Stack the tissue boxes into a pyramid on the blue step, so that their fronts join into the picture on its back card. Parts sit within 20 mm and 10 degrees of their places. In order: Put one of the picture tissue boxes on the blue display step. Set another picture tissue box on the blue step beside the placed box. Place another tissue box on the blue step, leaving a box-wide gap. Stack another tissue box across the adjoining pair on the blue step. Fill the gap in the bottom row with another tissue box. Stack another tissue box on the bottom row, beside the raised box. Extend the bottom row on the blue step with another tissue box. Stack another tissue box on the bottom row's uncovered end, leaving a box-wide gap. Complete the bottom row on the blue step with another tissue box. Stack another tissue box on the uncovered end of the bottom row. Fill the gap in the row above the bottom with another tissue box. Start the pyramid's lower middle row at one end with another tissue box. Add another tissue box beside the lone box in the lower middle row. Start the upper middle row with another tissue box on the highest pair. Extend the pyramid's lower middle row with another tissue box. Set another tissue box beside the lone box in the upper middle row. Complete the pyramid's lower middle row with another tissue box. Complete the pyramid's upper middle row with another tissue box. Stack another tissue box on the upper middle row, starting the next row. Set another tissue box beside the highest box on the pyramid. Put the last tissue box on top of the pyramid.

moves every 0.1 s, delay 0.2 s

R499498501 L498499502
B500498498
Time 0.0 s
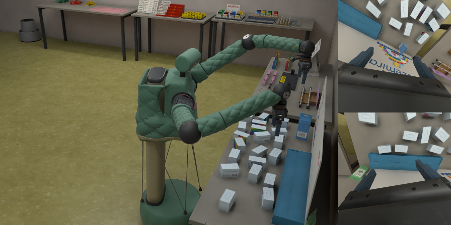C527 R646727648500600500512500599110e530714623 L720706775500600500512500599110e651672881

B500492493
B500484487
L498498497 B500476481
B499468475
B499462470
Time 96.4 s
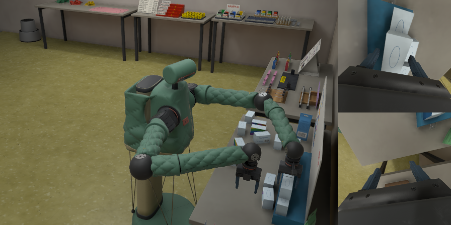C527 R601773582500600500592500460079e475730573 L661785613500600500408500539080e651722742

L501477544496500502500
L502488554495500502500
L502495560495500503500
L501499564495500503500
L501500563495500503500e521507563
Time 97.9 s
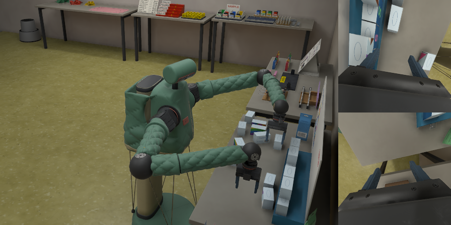C527 R601773582500600500592500460079e474730573 L665774701489596474408500539080e672725846

L502500566495500503500e478515567
L501499564495500503500e475516562
L501499564495500502500e471518561
L501499564495500502500e467518560
L502500564495500503500e463518559
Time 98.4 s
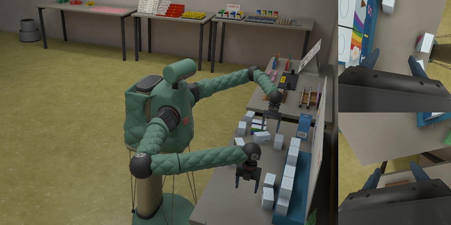C527 R601773582500600500592500460079e474730573 L666775735485592464408500539080e659733884

L502500566494501503500e458515557
L502500564495501503500
L502499563495500503500
L502499562495500502500
L501499559495500502500
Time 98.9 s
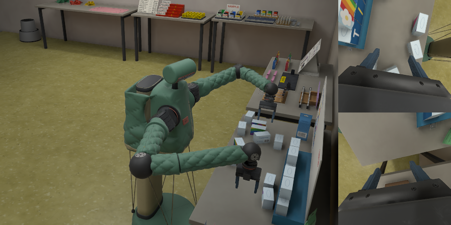C527 R600773582500600500592500460079e474730573 L668775768480587455408500540080e635742915

L500499549496500502500
L501500541497500502500
L501499528498500501500
L500499518499500501500
L499499509
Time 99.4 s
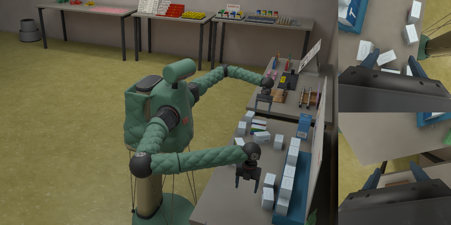C527 R600773583500600500592500460079e475730573 L669775795478582448408500539080e615746931

hold
hold
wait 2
L499499500
L499499499
hold
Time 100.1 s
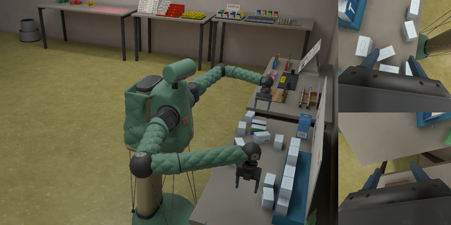C527 R601773583500600500592500460079e475730573 L669775798477582447408499539080e613747932

hold
L499499500
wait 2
B503506500
B508517500
B514528500
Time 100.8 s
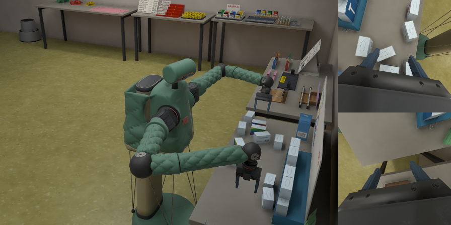C527 R601773583500600500592500460079e476730573 L669775798477582448408499539080e614747933

B519539501
B523548501
B526554501
B528557501
B528559501
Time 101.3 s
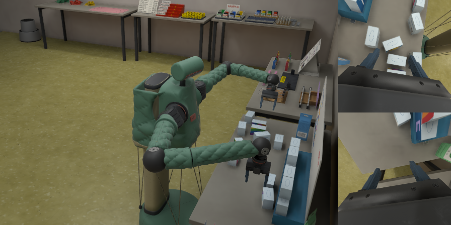C527 R620773599500600500592500461079e494730589 L688776814477582447408499539080e631747948

B526555501
B525552501
B521543501
B517535501
B512524501
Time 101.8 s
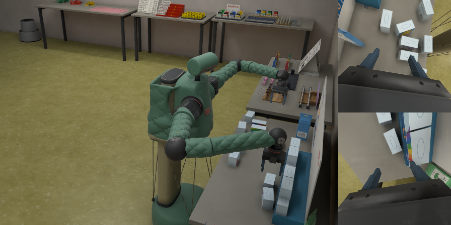C527 R644772620500600500592500461079e517730609 L711776835477582447408499539080e654746969

B505511500
hold
hold
hold
hold
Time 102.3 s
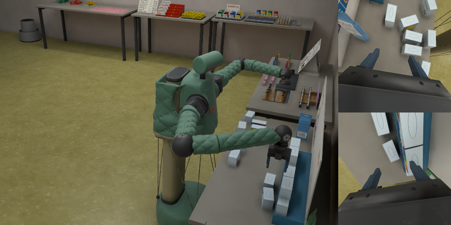C527 R648773624500600500592500461079e522730614 L715775839477582447408500539080e659746974

hold
hold
hold
hold
hold
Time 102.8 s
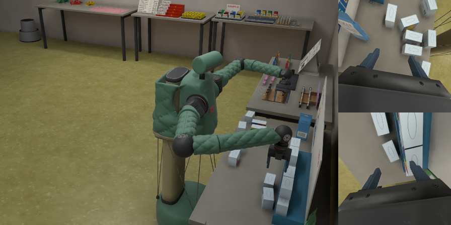C527 R649773624500600500592500461079e523730614 L716775840477582447408499539080e659746974

hold
hold
hold
hold
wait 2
L504500503500500500460
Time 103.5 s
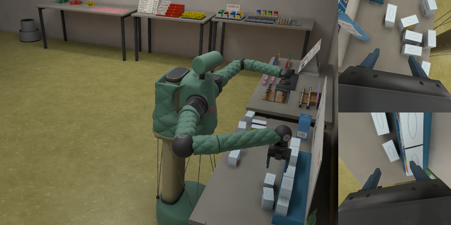C527 R648773624500600500592500461079e523730614 L715775839477582447408499539080e659746974

L511503506500500500460
L521506510499500500460
L530508514499500500460
L542512519498500500477
L550515522
L554516525498500501500
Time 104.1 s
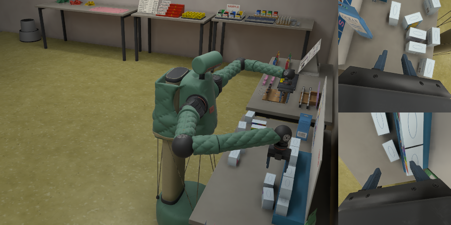C527 R648773624500600500592500461079e523730614 L726778844477581446408499539040e662747972

L556516526
L556516525499500500500
Re505497500 L556516523498500500500e527501480
L555515516
L554513509499499499500
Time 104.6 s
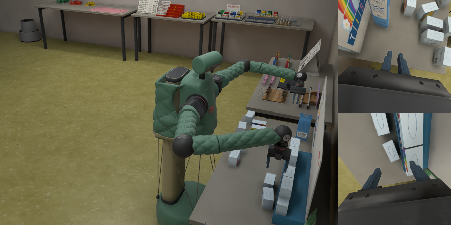C527 R649773624500600500592500461079e523730614 L756788857475579444408499539016e671749965

L553513499499499500500
L551512490498500500500
L551511481498500500500e545505454
L548510477e541504453
L544508475499500500500e540504450
